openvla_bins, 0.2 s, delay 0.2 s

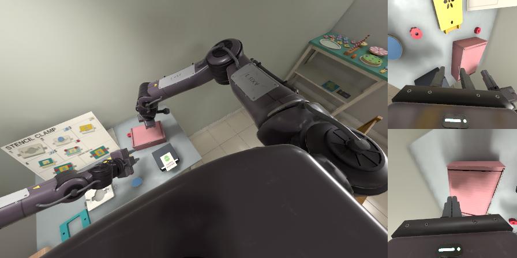R -259 -38 723, -34 23 91, 32 94 -12, 0. L -289 129 635, 10 -13 99, -23 -97 -11, 37. Base. Camera 728, 1 -50 -86

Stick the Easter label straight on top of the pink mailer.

129 128 128 128 128 128 12 150 151 115 150 142 132 51 128 128 128
